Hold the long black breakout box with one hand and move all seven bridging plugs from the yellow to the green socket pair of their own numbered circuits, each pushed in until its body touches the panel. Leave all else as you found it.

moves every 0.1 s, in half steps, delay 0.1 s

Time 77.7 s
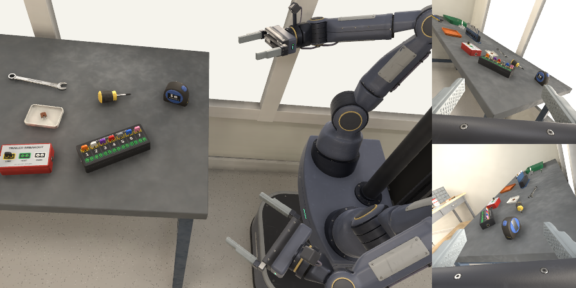C554 R545692477408507462466531589110e667655477 L539692343421507561558477578110e647650336

hold
R500494500 L500494500
R500482500e500482500 L500482500e500482500
R502466500e500464500 L502464500e500464500
R502452500e502454500 L502450500e502454502
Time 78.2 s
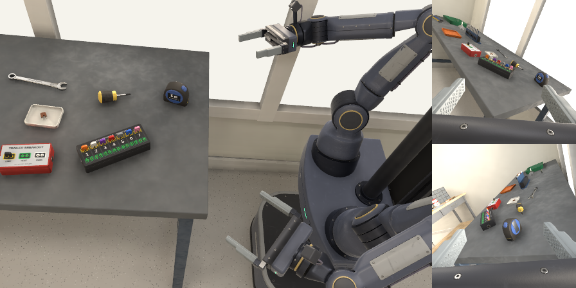C554 R545688477408507462466531589110e668652477 L539688343421507561558477578110e647646337

R502446500e504456498 L502446500e504456502
R500446500e504458498 L500448500e504456502
R500456500e500458500 L500456500e500458500
R500458500e500458500 L500458500e500458500
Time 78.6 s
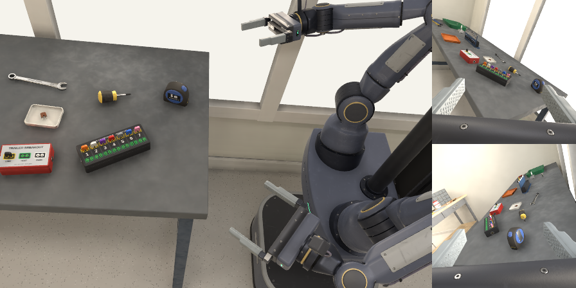C554 R545679477408507462466531589110e668645477 L539679343421507561558477578110e648639337

R502460500e498456500 L502460500e498456498
R502472500e494456502 L502472500e494458496
hold
R500498500
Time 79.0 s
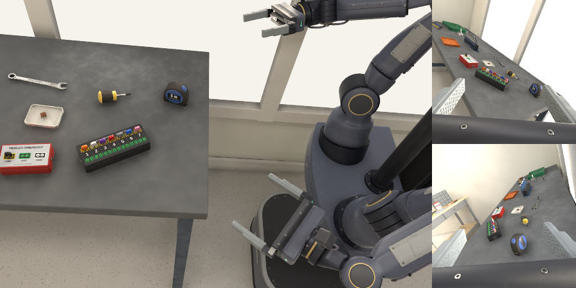C554 R546672477408507462466531589110e668636477 L539672343421507561558477578110e647630337

L500500500
hold
hold
R496500496 L498500506500496498493
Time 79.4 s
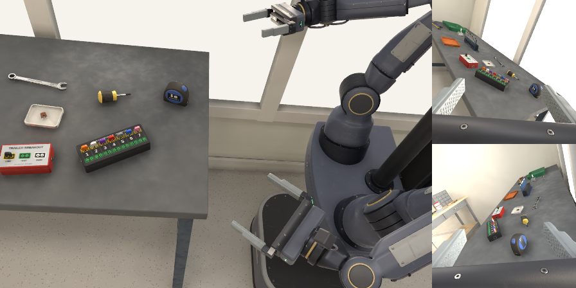C554 R545672477408507462466531589110e667635477 L539672343421507561558477578110e647630336

R490502490502498500500 L492504512500492496485
R478504480504496498500 L482510522500486490500
R468504470504496498500 L474514530502478486478
R458508460506494498500 L470518538502472484500
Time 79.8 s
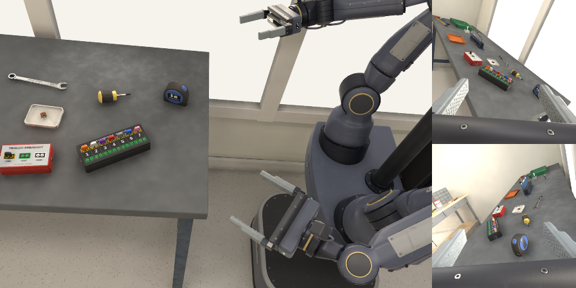C554 R542673474408509461465530589110e665635479 L536674347417511555551474582093e649630337

R454508456506494498500 L470522540502468482493
R454508454506494496500 L472524540500468480500
R454510454508494496500 L476526538500468478493
R454512454508494496500 L480524532500470474500
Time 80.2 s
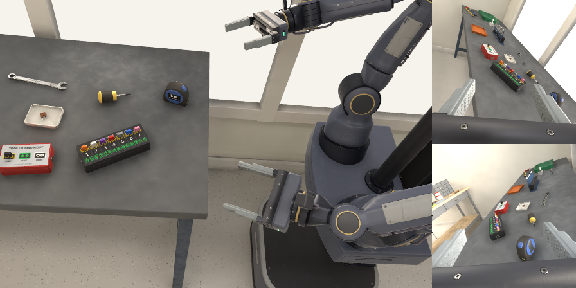C554 R532675465410513457462527588110e656633483 L530678355409522536528468591074e653630338

R456512454508496496500 L484522528500472472492
R466508466506498498500 L488508516498480480500e490508466
R480506480504498498500 L496506510498490488500e488512454
R488504486 L498508508500494488500e486510464
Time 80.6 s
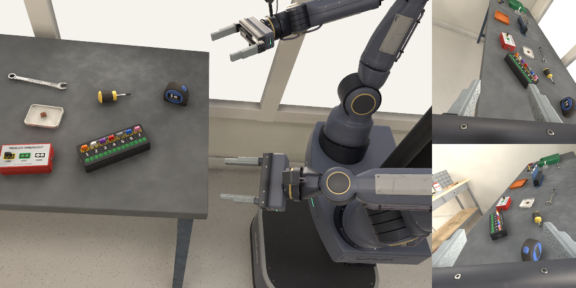C554 R524677457412517456460523589110e646632486 L527682360409537520507466594066e651631334

R488504486502498500500 L500510510500494486500e486504480
R488504486502498500500 L500506510500494488500
R486504486502498498500 L500504508500494490500
R480506478504498498500 L498506510500494484493
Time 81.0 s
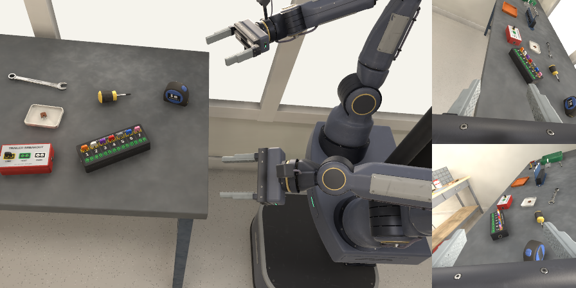C554 R521678454413518455459522588110e642631486 L526684362412545516500466594066e649632329

R468510466506496498500 L496510514500492474500
R458516458508496496500 L498514520502490466486
R456520456508496496500 L500516522504492464500
R456520456508496496500 L500514522504494462484
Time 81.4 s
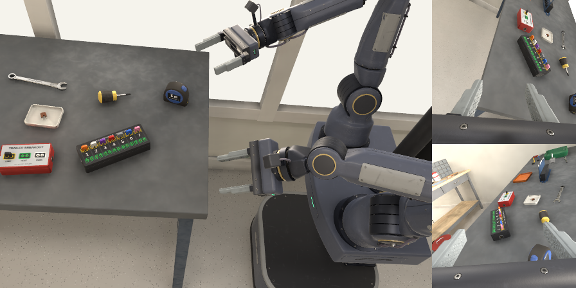C554 R513681447414523453457519588110e633631487 L526686365422561511488466593053e643632328

R456522456508496498500 L500516520504494462500
R456522456510496498500 L500518520504494462493
R458526456510496498500 L498518520506494462500
R460524458508496498500 L498518520506494462492
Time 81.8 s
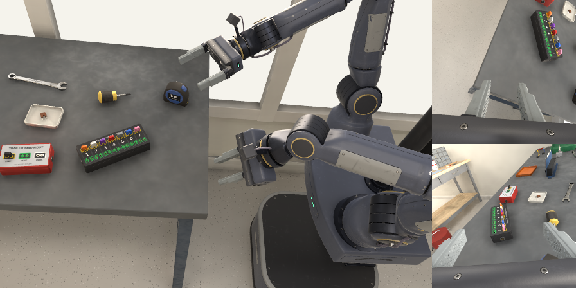C554 R503686438416528453455515588110e620632486 L525690369441580511474469592037e631631329

R460526460508496498500 L498520520504494462500
R460530460510496498500 L498524520504492462493
R460532458510496496500 L496526522504488462500
R460532458508496498500 L498528520502486464493
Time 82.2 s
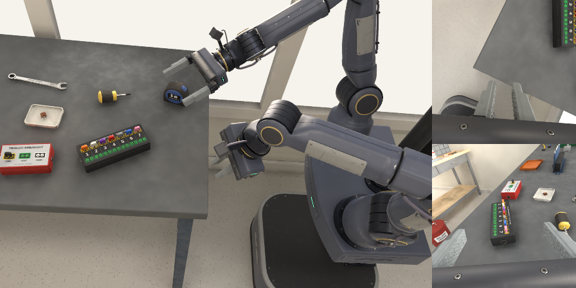C554 R494693429419533452452510587110e607635483 L524695374465593511462475589022e617632332

R460534460508496498500 L498528522500486464500
R462536462510498498500 L498528522500486466500
R464538462510498498500 L498528522500484464500e422530523
R468536464508498500500 L498526518500486466500e426536513
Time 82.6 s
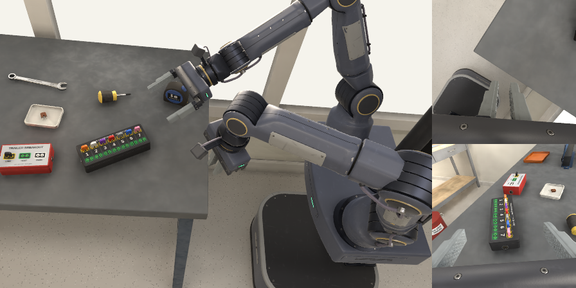C554 R485701421420538452450505587110e595638477 L523701378489599508447487584015e602636337

R470534470508498500500 L500526516500486470500e432540507
R478526476506498500500 L502520514500490478500e446534504
R486518486504498500500 L502512510500492484500e462526502
R494508492 L502504506500496492500e478516500
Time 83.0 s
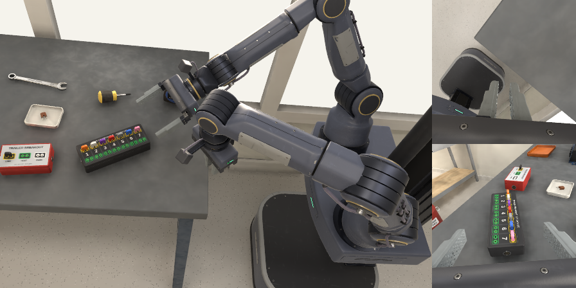C554 R479708415421540453449501586110e586642470 L523706382509599508438499579015e587644339

R500502496502500500500
hold
hold
hold
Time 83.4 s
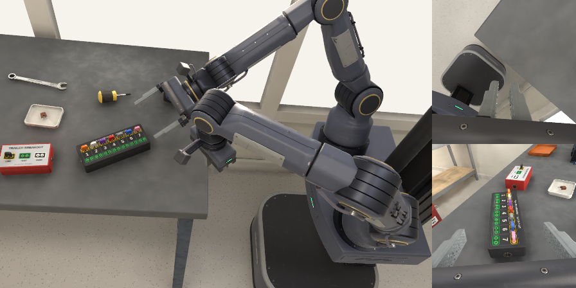C554 R479708414422541453449500586110e586643469 L523706382510599508438500578015e586645339

hold
hold
hold
R504498500 L504498500
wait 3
R498504500500500500485
R494510496
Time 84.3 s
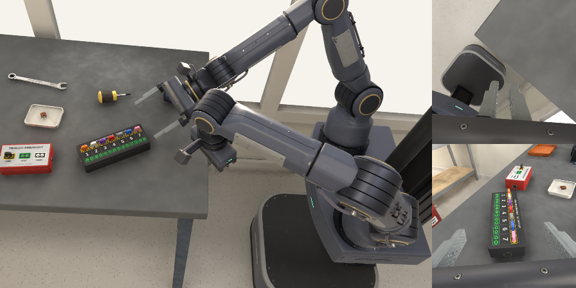C554 R479708414422541453449500586110e586642469 L523706382510599508438500578015e586645339

R488522492
R482530486
R476534486
R476536486
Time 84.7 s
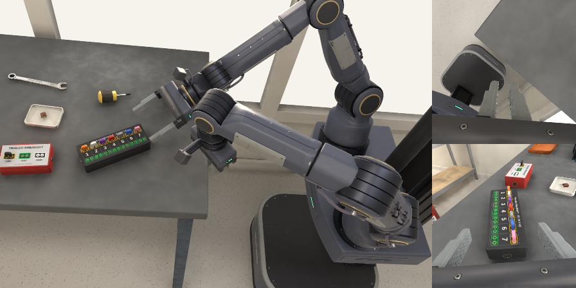C554 R476712413422541453449500586095e582645466 L523706382510599508438500578015e586645339

R476536484
R476534484
R474532484
R474528486
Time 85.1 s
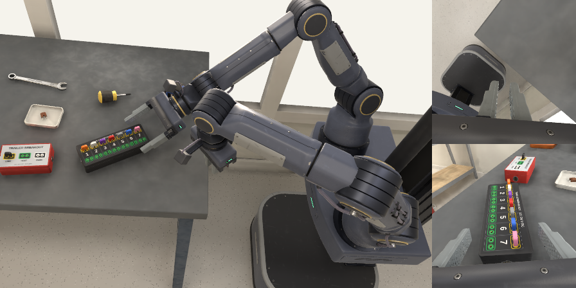C554 R471720409422541453449500586095e576650461 L523706382510599508438500578015e586645339

R480522488
R488512492
R496504496
hold
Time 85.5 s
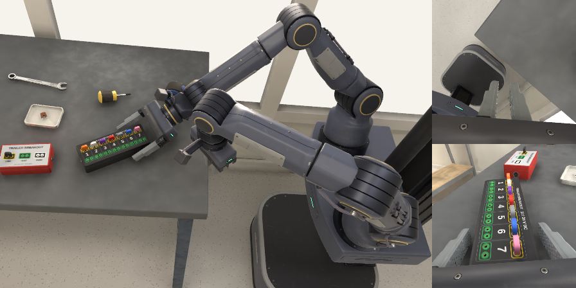C554 R466725407422541453449500586095e571655458 L523706382510599508438500578015e586645339

hold
R504498500500502500460
R504498500500502500460
R502498500500500500460
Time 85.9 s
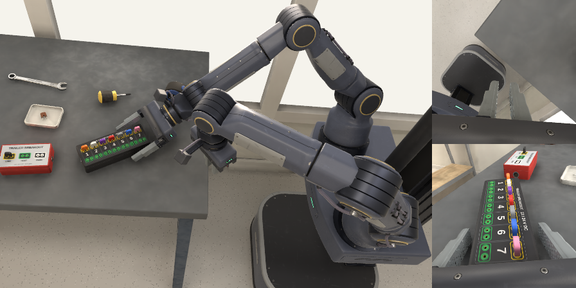C554 R466725407421541454449500586095e571654457 L523706382510599508438500578015e586645339

hold
R502498502500500500460
R502498500500500500490
R504498500500500500490
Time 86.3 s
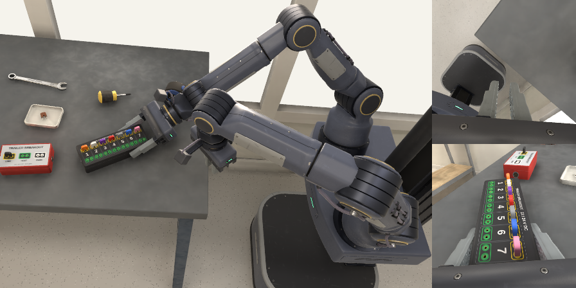C554 R466725407421541454449500586070e571655457 L523706382510599508438500578015e586645339

R508498498500500500490
R516498496500498500500
R528498492
R540498490500494500500
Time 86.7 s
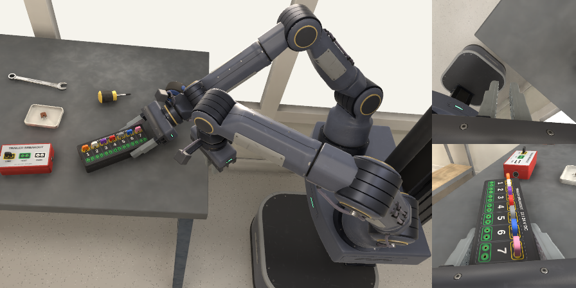C554 R467725406422541453449500586070e573653456 L523706382510599508438500578015e586645339

R544498488500494500500
R546498488500494500500
R544498484500494500500
R544498488498494502500
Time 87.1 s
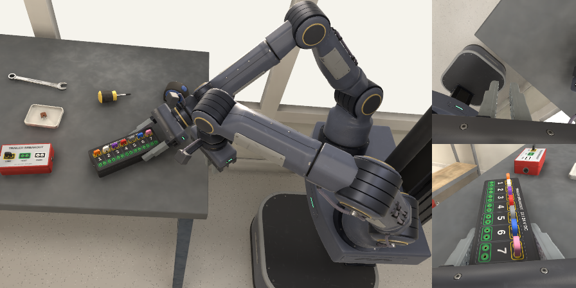C554 R476725404423541451446500584070e577649454 L523706382510599508438500578015e586645339

R544498488500494500500
R542498490500496500500
R544498488500496500500
R544498486500494500500 L500498502
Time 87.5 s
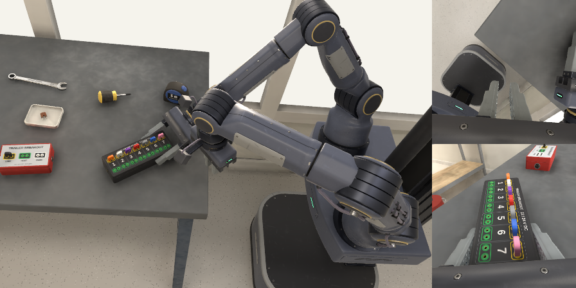C554 R484725402425541448443500582070e580646453 L523706382510599508438500578015e586645339

R544498488500494500500 L496498508
R542498488498494500500 L490498516e478514506
R544498488500494500500 L480500532e464526514
R542498488500494500500 L468500544e454530530
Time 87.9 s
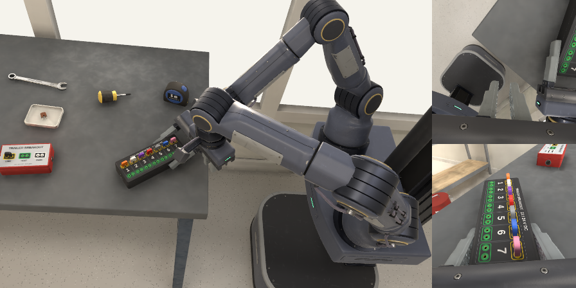C554 R493725399427541445440500580070e585642453 L522706384510599508438500578015e582648340

R532498492 L464502552
R522500494 L464502552
R510506498500498498500 L464504552
R506510500502498496500 L464504552
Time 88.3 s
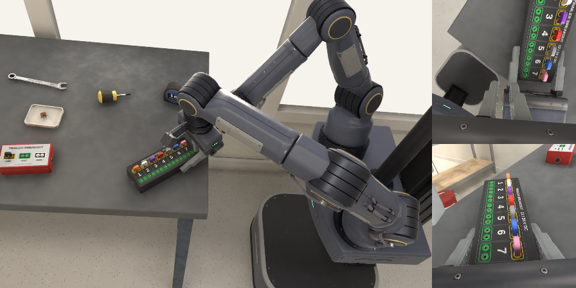C554 R499725397428541444438500579070e587641452 L515707393510599508438500578015e576652347

R504512500 L464510550
L466516546
L476518532
L488516518
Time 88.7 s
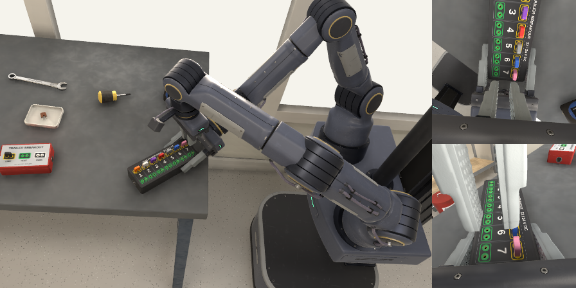C554 R499725397429541443438500578070e587641452 L507709404510599508438500578015e568660359

hold
L500502502
hold
hold
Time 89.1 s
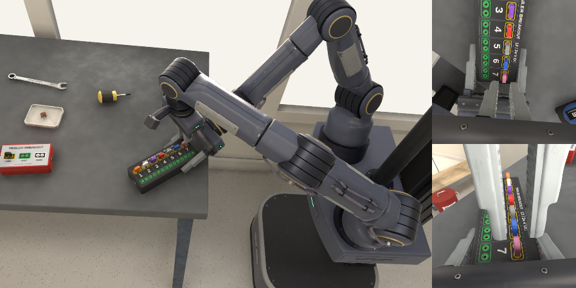C554 R499725397429542443438500578070e587641452 L505711406510599508438500578015e567662362

L502520498
L502540498e488514484
L502540500e486516484
L502524500
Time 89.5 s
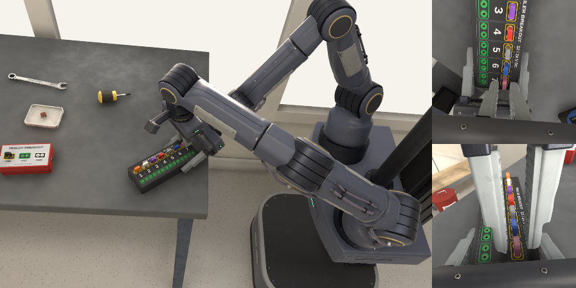C554 R499725397429542443438500578070e587641452 L505716406510599508438500578015e566663360

L502510500500500500500
hold
hold
L502498500500500500485
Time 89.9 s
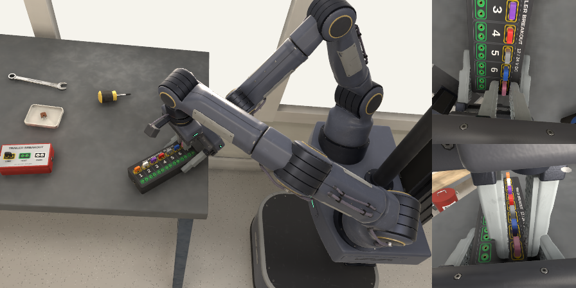C554 R499725397429542443438500578070e587641452 L505719406510599508438500578015e565665359

hold
hold
hold
hold
hold
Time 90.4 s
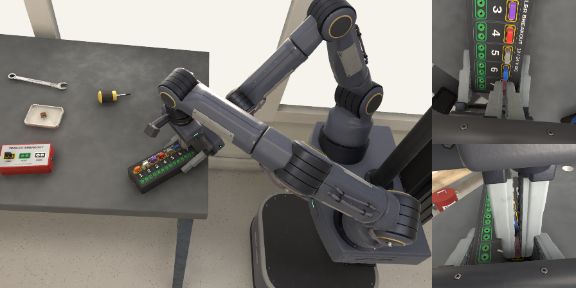C554 R499725397429543443438500578070e587641453 L505719406510599508438500578004e565665359

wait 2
L502492500
L502484500
L502478500
L502476498
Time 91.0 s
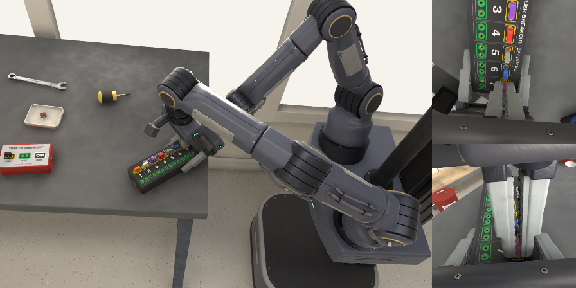C554 R499725397429543443437500578070e587641453 L505717406511599508438501578004e565664359

L506482496
L510488490
L516494482
L522498474
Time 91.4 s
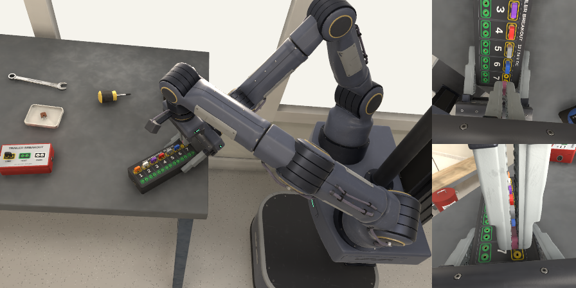C554 R499725397429543443437500578070e587641453 L506714406510599508438500578004e566663359

L522502472
L520506478
L512508488
L506506494
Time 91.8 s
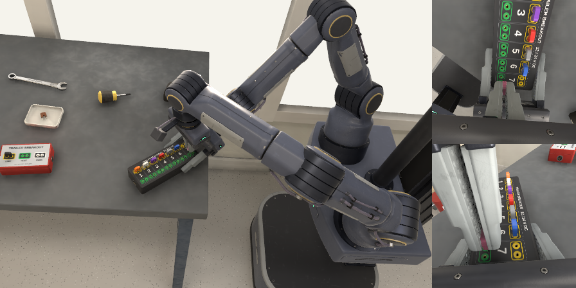C554 R499725397429543444437500578070e587641453 L510715400510599508438500578004e569659352

hold
hold
hold
L500504502
L500510502
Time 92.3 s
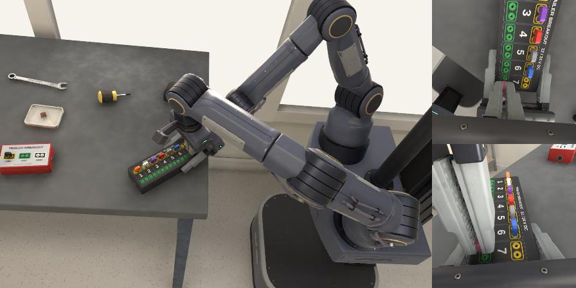C554 R499725397429543444437500578070e587641453 L511716400510599508438500578004e569659351

L502514500
L502516500
L502520500
L502522500
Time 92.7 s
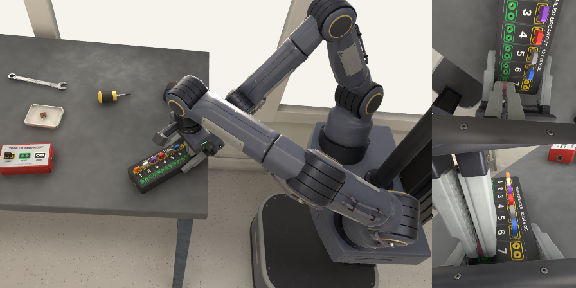C554 R499725397429543444438500578070e587641453 L510718400510599508438500578004e569659350

L502520500
hold
hold
L500506500
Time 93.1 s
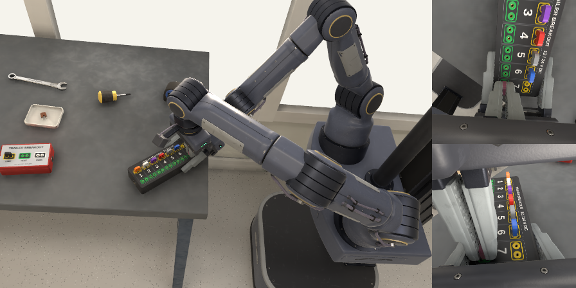C554 R499725397429543444437500578070e587641453 L511719400510599508438500578004e569660350

L500500502500500500510
L500498502500500500508
hold
hold
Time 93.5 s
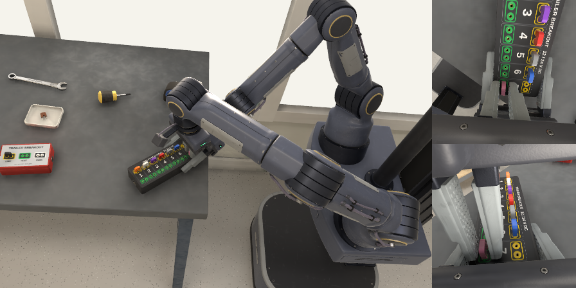C554 R499725397429543444438500578070e587641453 L510719400511599508438500578014e568660351

L502496498
L500486498498500502500
L498476496496500506503
L492472498494500508500
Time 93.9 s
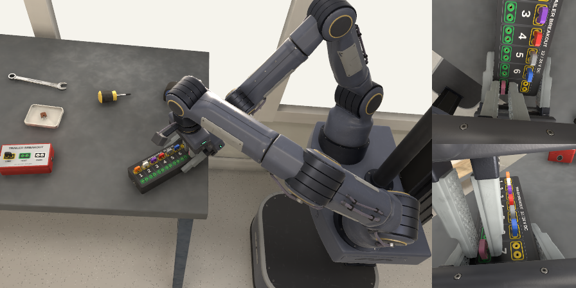C554 R499725397429543444438500578070e587641453 L510717400510599507438500578012e569660351

L486474498492500512500
L476482506488500514500
L470490512488500514500
L466502516488500514500
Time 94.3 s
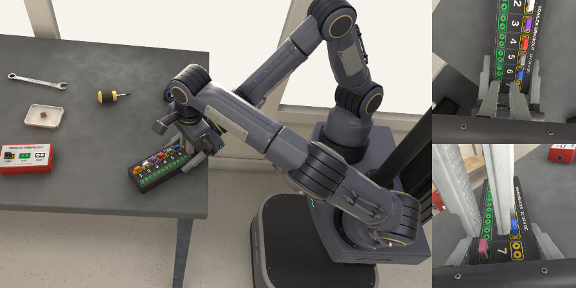C554 R499725397429543444438500578070e587641453 L506713400501600501438500578015e570658354

L470508512490500514500
L482516506492500512500
L492522500
L498524498498500504500
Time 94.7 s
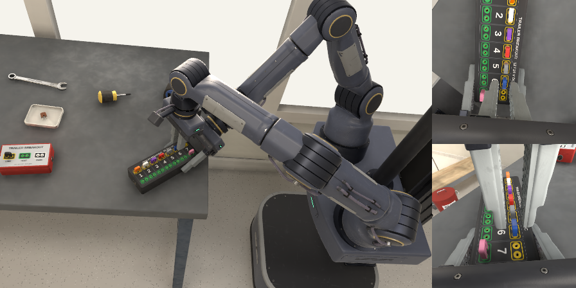C554 R499725397429543444438500578070e587641453 L501715403493600494438500578015e569660360

L500522498
hold
L502504500
L502500500
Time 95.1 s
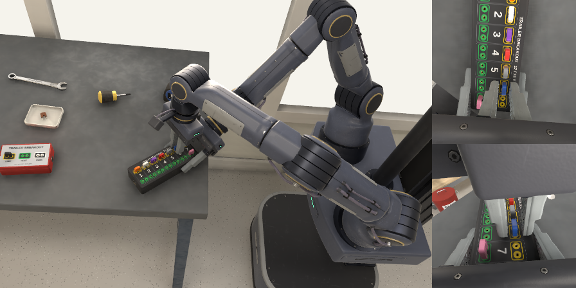C554 R499725397429543444438500578070e587641453 L500719402492599494438500578015e568660359

L502500500500500500485
hold
hold
hold
hold
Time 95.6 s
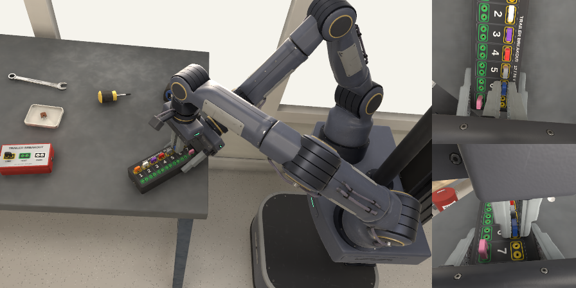C554 R499725397429543444438500578070e587641453 L500719402492599493438500578005e568660359

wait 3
L502492500
L502484500
L502478500
L502474500
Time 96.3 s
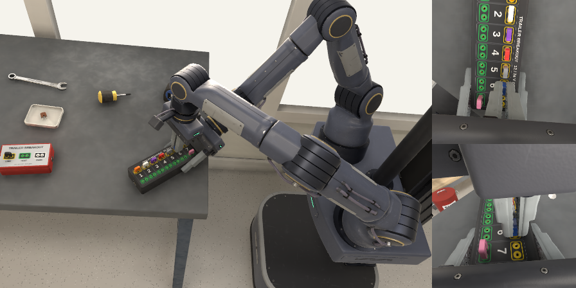C554 R499725397429543444437500578070e587641453 L500718402492599493438500578004e568660359

L506480496
L508488492
L516496482
L522500474
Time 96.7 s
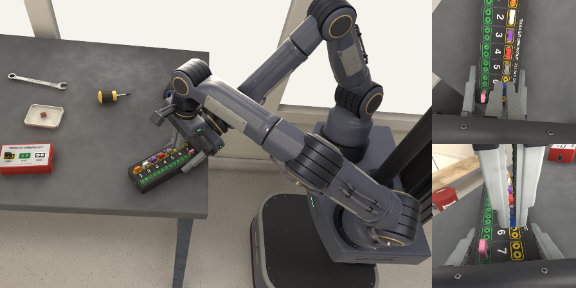C554 R499725397430543444437500578070e587641453 L501714402492599493438500578004e569659359

L524504472
L520506476
L512506486
L506506496
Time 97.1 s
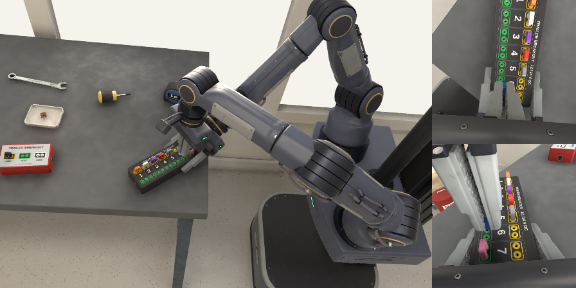C554 R499725397430543444437500578070e587641453 L505715397491599494438500578004e572655353

hold
hold
hold
hold
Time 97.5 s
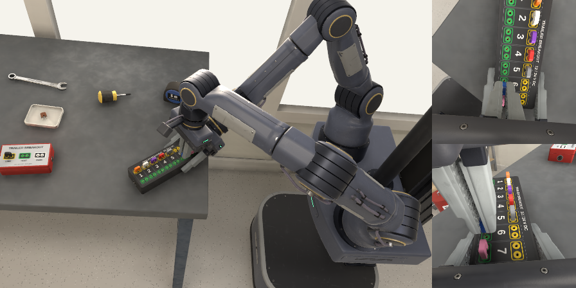C554 R499725397429543444437500578070e587641453 L506716396492599494438500578004e573655352

L500502498
L500504498
L500508500
L502512500
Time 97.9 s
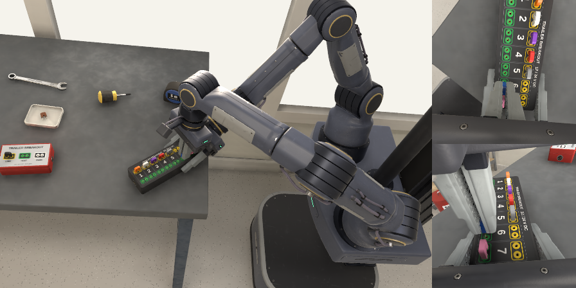C554 R499725397429543444437500578070e587641453 L505717396492599494438500578004e573655352

L502516500
L502520500
L500522500
L500520500
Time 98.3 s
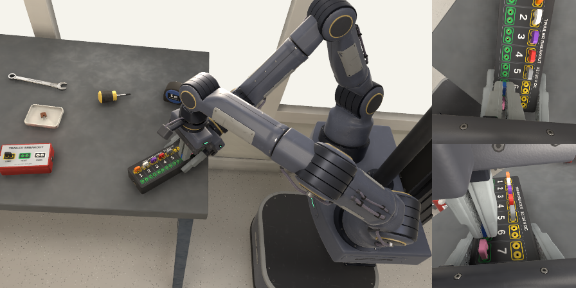C554 R499725397430543444438500578070e587641453 L506719396491599494438500578004e572655352

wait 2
L500506500
L500500500500500500510
L500498500500500500508
hold
